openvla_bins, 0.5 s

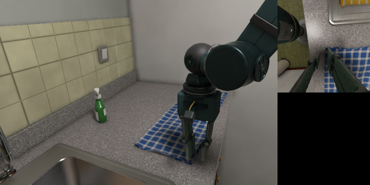R 190 192 617, 8 93 36, -83 -14 54, 30. Camera 454, -8 -93 -36

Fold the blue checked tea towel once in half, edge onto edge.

119 74 117 128 129 130 108
